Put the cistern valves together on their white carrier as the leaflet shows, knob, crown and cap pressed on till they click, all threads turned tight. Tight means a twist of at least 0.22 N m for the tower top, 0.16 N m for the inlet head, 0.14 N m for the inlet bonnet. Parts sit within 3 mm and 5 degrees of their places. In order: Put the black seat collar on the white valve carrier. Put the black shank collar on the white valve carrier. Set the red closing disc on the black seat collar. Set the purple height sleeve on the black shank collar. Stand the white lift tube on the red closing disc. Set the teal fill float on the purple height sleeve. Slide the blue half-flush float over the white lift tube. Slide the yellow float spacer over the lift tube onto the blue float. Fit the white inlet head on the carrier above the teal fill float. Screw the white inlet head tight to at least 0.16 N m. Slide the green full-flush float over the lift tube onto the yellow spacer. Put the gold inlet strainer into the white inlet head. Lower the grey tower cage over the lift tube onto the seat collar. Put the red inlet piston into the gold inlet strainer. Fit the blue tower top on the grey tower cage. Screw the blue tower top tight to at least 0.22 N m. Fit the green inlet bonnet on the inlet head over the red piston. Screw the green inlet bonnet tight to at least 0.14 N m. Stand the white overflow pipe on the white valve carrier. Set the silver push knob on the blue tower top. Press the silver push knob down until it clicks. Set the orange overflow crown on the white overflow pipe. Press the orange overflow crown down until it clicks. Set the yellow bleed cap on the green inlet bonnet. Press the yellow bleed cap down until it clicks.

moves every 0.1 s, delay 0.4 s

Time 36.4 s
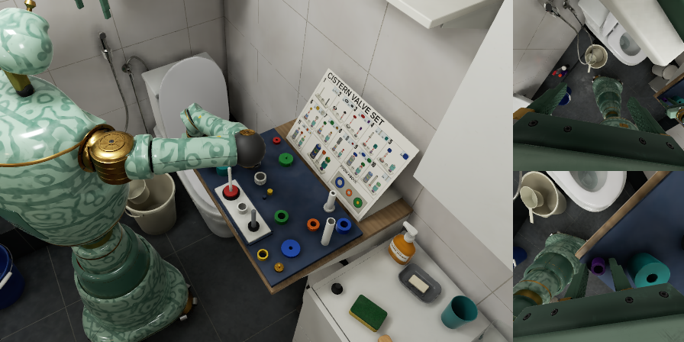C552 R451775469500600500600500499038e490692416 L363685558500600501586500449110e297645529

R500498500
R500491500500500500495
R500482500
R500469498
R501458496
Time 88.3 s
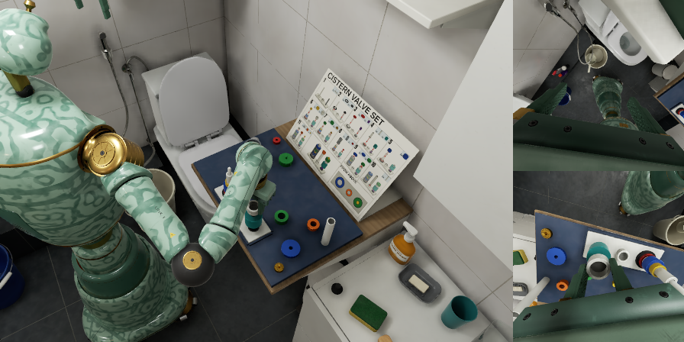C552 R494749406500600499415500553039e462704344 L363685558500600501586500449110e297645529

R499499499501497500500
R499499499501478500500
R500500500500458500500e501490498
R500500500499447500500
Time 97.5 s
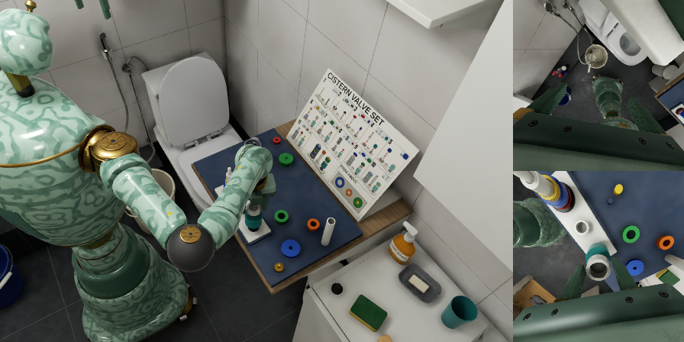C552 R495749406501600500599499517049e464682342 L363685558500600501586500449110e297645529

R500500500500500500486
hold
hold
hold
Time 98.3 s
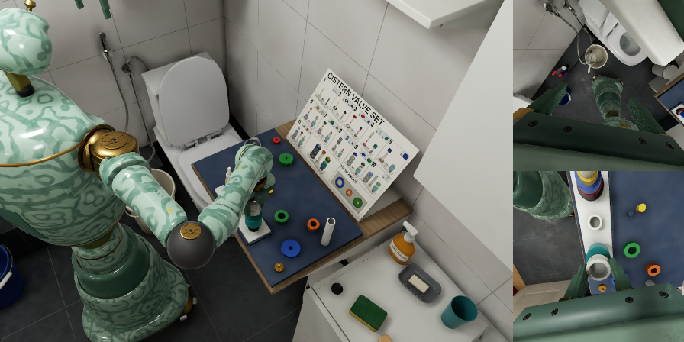C552 R495749406500600500580500560039e464680343 L363685558500600501586500449110e297645529

R500501500500552500500e500509500
R500501499500553500500
R500501499500553500500e498511498
R500501499500553500500
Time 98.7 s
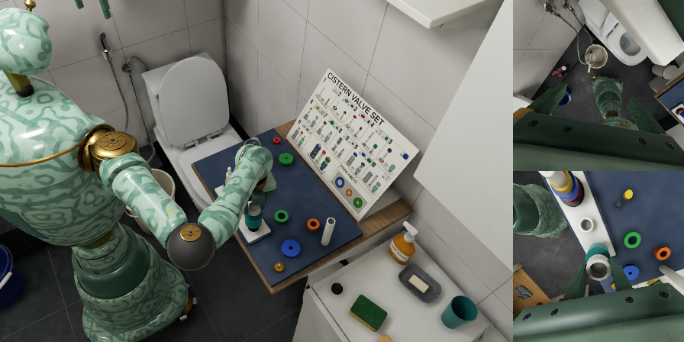C552 R495749406500600500594500533039e464681343 L363685558500600501586500449110e297645529

R500501500500554500500
R500501500500554500500e500510500
R500501500500554500500
R500501499500554500500
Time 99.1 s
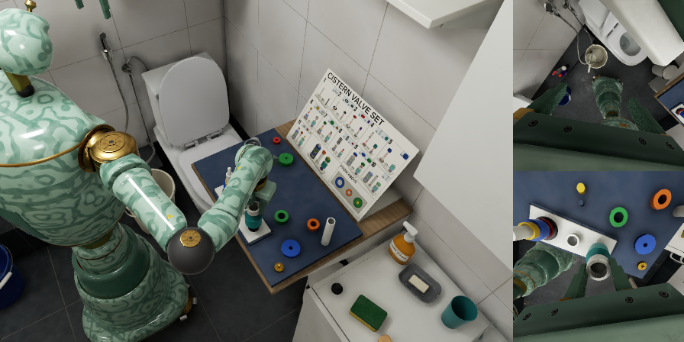C552 R495749406500600500587500451039e463685342 L363685558500600501586500449110e297645529

R500501499500553500500e499510499
R500501499500553500500
R500501500500553500500e499511501
R500501500500553500500
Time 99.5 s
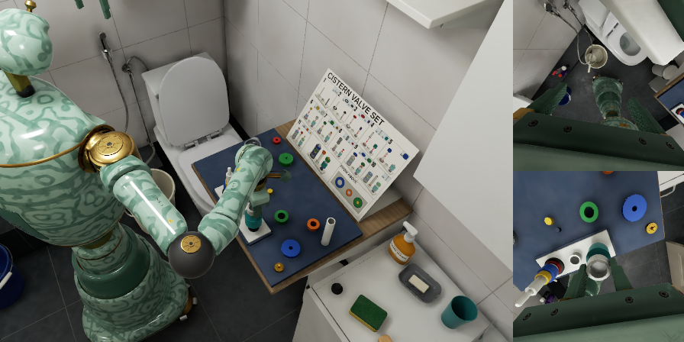C552 R495749406500600500527500404039e463689342 L363685558500600501586500449110e297645529

R500501500500553500500e498513500
R500501500500553500500
R500501500500554500500e499514502
R500501500500553500500
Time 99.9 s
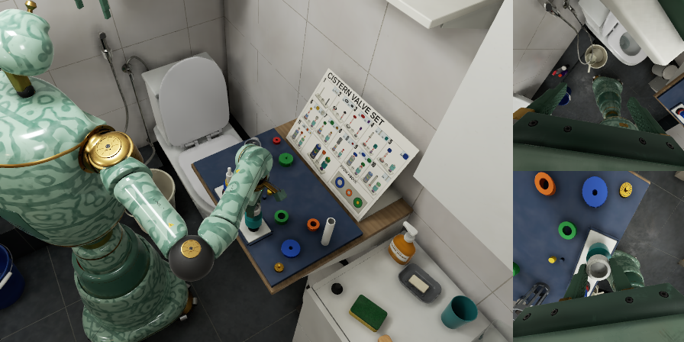C552 R495750406500600500452500412039e463693342 L363685558500600501586500449110e297645529

R500501500500553500500
R500501500500552500500e498513501
R500501500500553500500
R500501500500553500500e498516503
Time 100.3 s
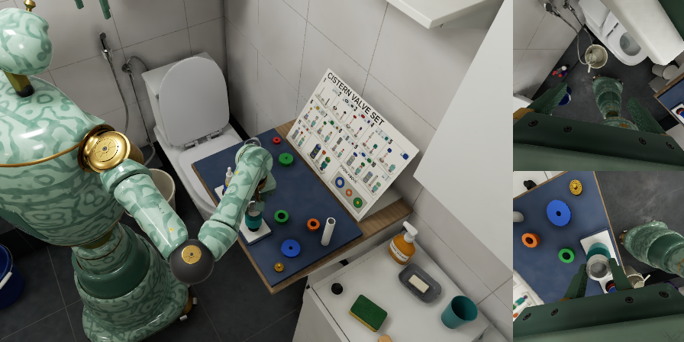C552 R495750406500600500404500471039e462698342 L363685558500600501586500449110e297645529

R500501500500549500500
R500501500500531500500
R500501500500512500500
hold
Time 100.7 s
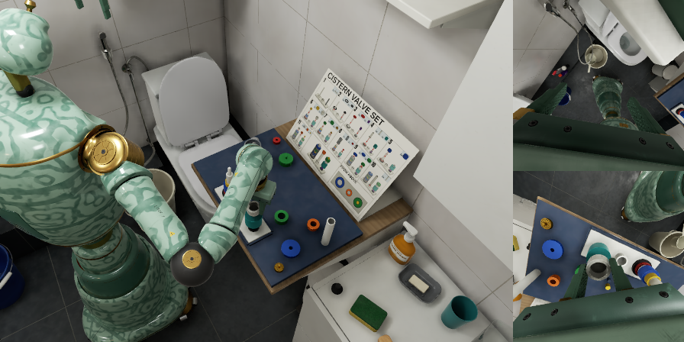C552 R494750406500600500411500546039e462703343 L363685558500600501586500449110e297645529

R500501500500500500500
R500501500500500500510
hold
hold
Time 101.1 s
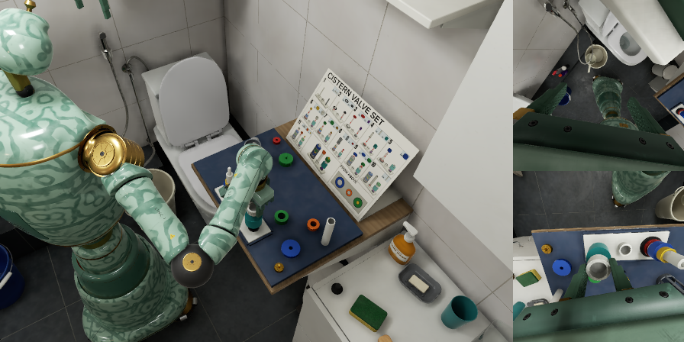C552 R494750406499600500434500575039e461706344 L363685558500600501586500449110e297645529

hold
R499499499500496500500
R500499499500478500500e500495498
R500499500500459500500
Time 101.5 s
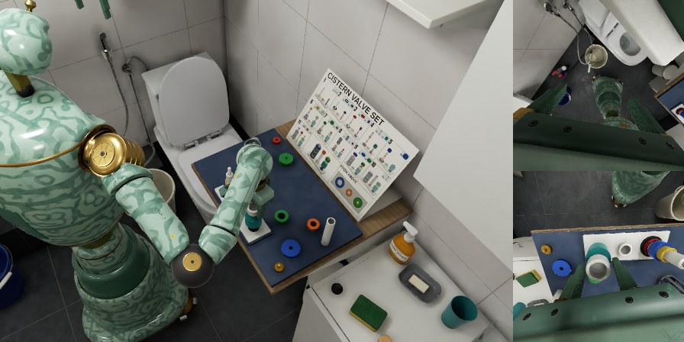C552 R494750406499600500434500575049e461707344 L363685558500600501586500449110e297645529

R500499500500449500500e502488498
R499499500500446500500
R499499500500446500500
R500500500500447500500e502487499
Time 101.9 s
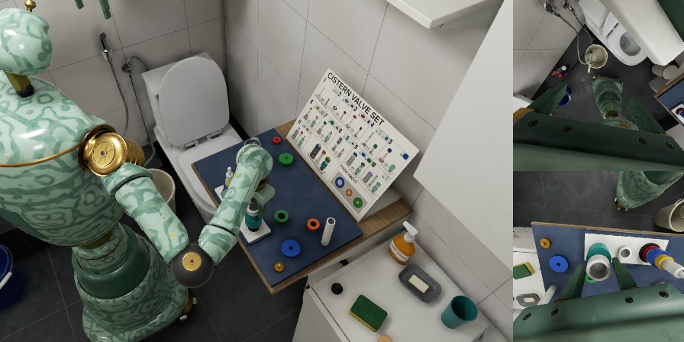C552 R495750406499600500420500560049e461706344 L363685558500600501586500449110e297645529

R500500500500447500500
R500499499500447500500e500491498
R499499499500447500500
R500499500500447500500
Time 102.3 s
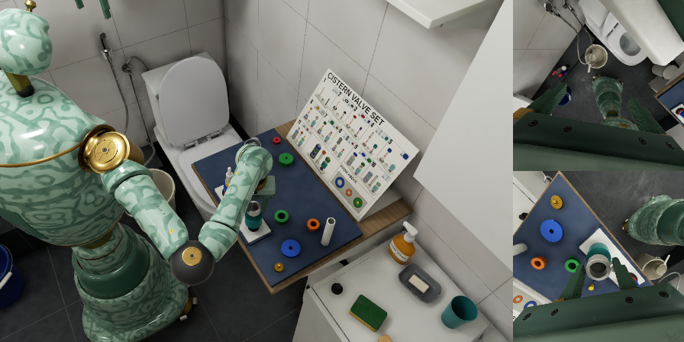C552 R494750406500600499401500488049e462700343 L363685558500600501586500449110e297645529

R500500500500447500500e501489499
R500500500500448500500
R500500500500447500500
R500499500500447500500e501491500
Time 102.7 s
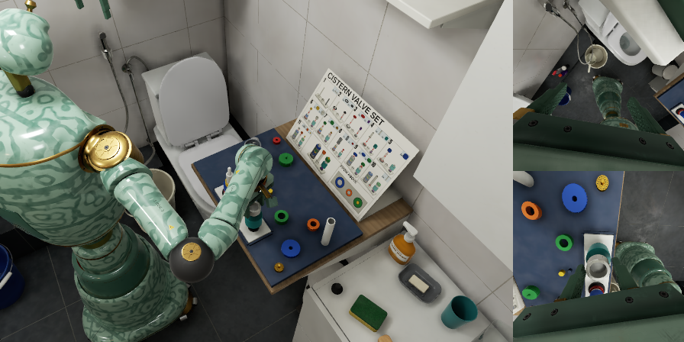C552 R495750406500600499431499428049e462695342 L363685558500600501586500449110e297645529

R500499499500447500500
R500500499501447500500
R499500499500448500500e499493499
R500499500500448500500
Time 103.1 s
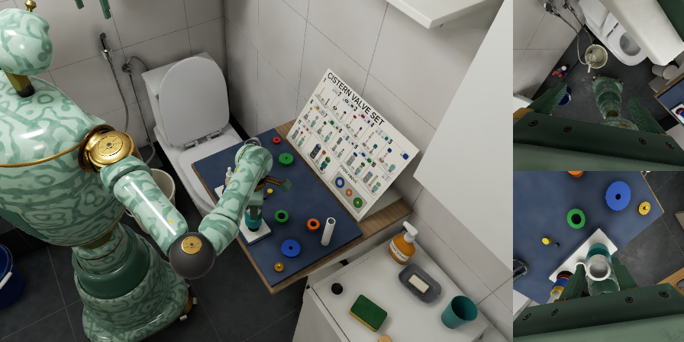C552 R495750406500600499510499400049e463690342 L363685558500600501586500449110e297645529

R500499501500448500500
R500500500500447500500e501492501
R500500500500447500500
R500500500500447500500
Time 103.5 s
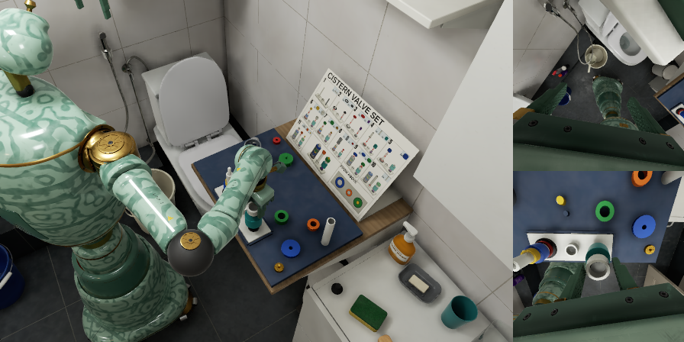C552 R495750406501600500576499435049e463686342 L363685558500600501586500449110e297645529

R499500500500446500500e500493500
R500500500500450500500
R500499499500468500500
hold
